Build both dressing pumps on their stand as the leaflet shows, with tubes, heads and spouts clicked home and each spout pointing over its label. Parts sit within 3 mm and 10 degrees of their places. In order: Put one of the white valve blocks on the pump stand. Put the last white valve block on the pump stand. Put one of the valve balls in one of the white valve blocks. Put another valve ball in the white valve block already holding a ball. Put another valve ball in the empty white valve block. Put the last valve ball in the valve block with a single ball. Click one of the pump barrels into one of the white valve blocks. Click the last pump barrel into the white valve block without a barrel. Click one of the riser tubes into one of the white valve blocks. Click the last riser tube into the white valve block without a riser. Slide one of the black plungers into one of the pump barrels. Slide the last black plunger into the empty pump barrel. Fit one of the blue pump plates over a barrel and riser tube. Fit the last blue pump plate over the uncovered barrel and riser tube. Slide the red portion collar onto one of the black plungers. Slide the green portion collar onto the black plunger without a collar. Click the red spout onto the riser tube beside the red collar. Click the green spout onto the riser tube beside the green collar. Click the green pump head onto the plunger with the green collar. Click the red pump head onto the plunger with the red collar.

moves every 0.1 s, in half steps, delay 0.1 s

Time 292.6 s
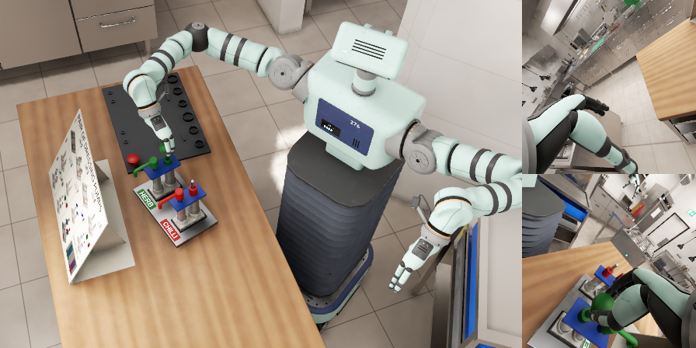C554 R451831515503600502551500414030t517518604i514561605m501560605e471794596 L601795397500600500563500578081t513510603i518411604m503410605e682767444

hold
hold
R501496502m502484494
R502492504
hold
L503498503
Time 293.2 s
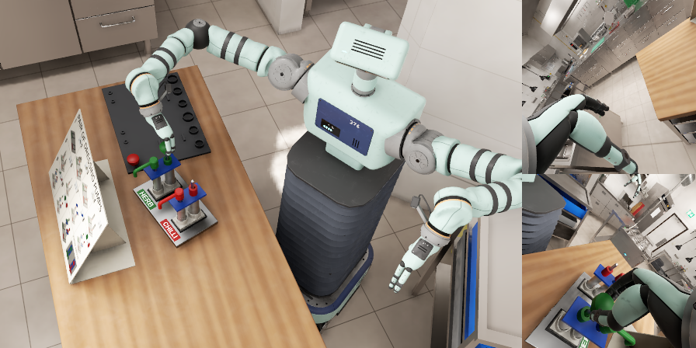C554 R451831515501600501551500414030t517518604i514561605m501560605e472793597 L601795397500600499563500578081t513510603i518411604m503410605e682767444

hold
hold
R501500502t500535486i503476493m502488496
R501502502t500513498i501492499m501496499
Rt500499500i499500500m500501500
Rt500499500i498501500
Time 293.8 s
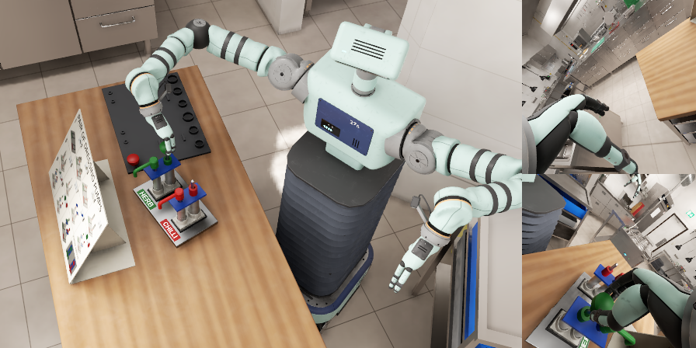C554 R451831516501600501551500414032t517517604i516561605m502561605e472793597 L601795397500600499563500578081t513510603i518411604m503410605e683767444

Rt500499500i499502500m500502500
R498496501t500499500i499502500m500502500
R487476500500502500500t500495499i500505500m500505500
R471460498500506500500t498490499i502512500m501510500
R438474500501514502500t497487500i503516500m501513500
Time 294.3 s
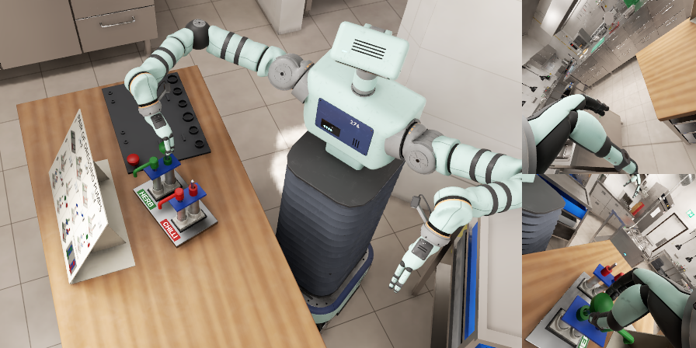C554 R450829515501600501551500414039t517513605i514565605m501564605e471793596 L601795397500600499563500578081t513510603i518411604m503410605e683767444

R408500505499520503500t497491500i503510500m502509500
R403530522498522501500i502503500
R413552542501524502500t498499500i501497500
R433566557501522502500t499500500
R453574565499520503500
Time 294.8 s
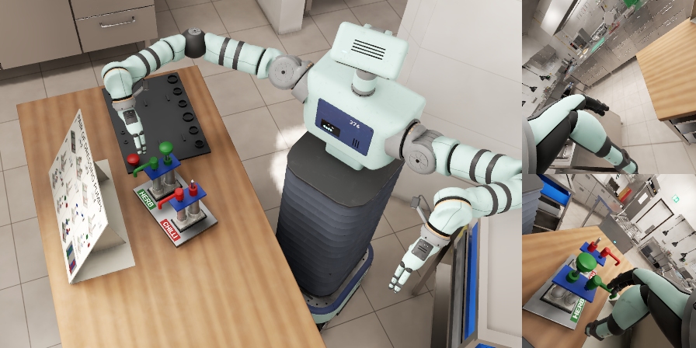C554 R428833519501600501535500406062t514502604i517578605m503576605e469796590 L601795397500600499563500578081t513510603i518411604m503410605e683767444

R467584568499518503500
R479588565501514502500i501500500
R488596551501510502500
R493598538501508502500
R499582522
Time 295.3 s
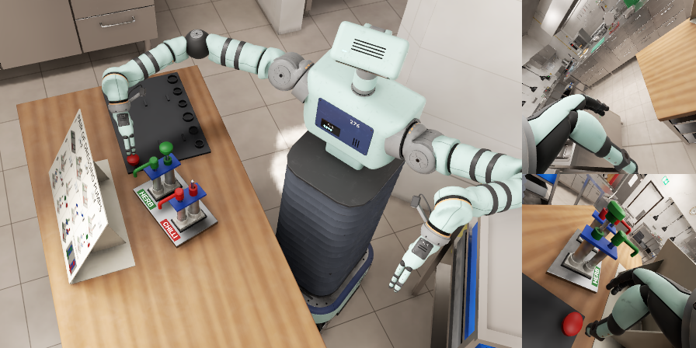C554 R419854535501600500522500402061t513502604i518576605m503576605e471804597 L601795397500600499563500578081t513510603i518411604m503410605e683767444

R501560511
R502532504
hold
hold
hold
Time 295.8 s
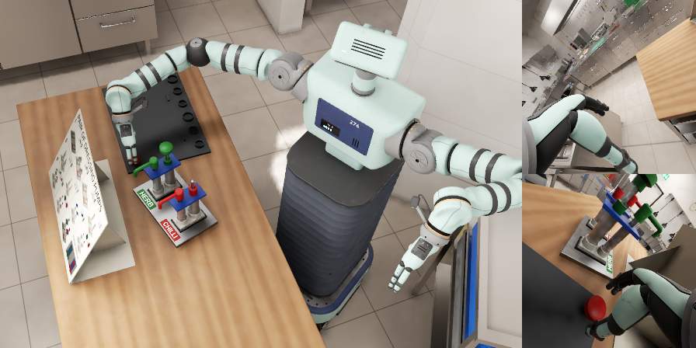C554 R418871539501600500519500402061t513502604i518576605m503576605e472811596 L601795397500600499563500578081t513510603i518411604m503410605e683767444

R502496499
R502498499t500504500i500498500m500497500
R504506498t500506500i500495500m500495500
R503514497t500506500m500495500
R502518499498500501500t499506500i500495500m500495500
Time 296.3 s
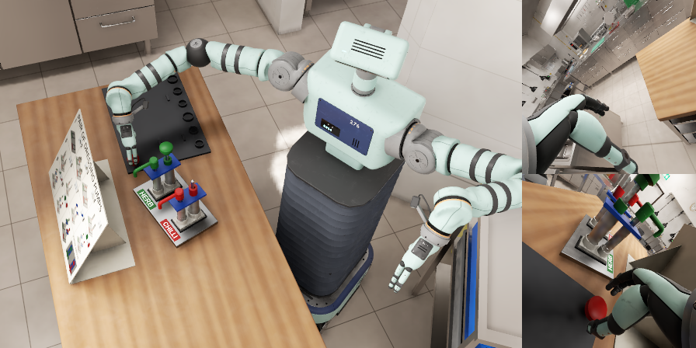C554 R418872539500600500519500402057t513505604i518574605m503574605e472811596 L601795397500600499563500578081t513510603i518411604m503410605e683767444

R503516501t499505500i500495500m500495500
R503512501t500505500i500495500m500495500
R502510499t500504500i500495500m500495500
Rt500504500i500495500m500495500
Rt500504500i500495500m500495500
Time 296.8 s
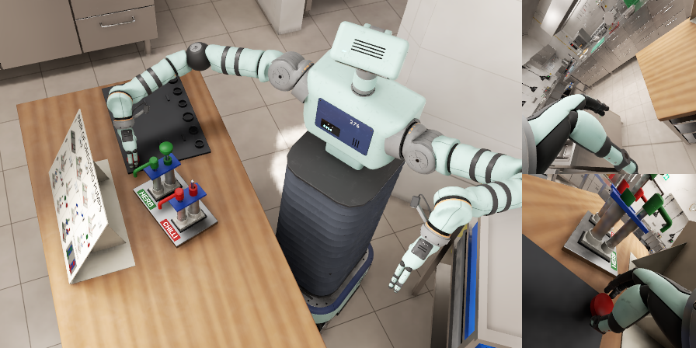C554 R419877538500600499519499402040t513513604i518566605m503566605e472814595 L601795397500600499563500578081t513510603i518411604m503410605e683767444

Rt500504500i500495500m500495500
Rt500499500i500494500m500499500
Rt500504499i500497499m500498499
Rt501515497i499492498m500495498
Rt502526493i499487496m500492497
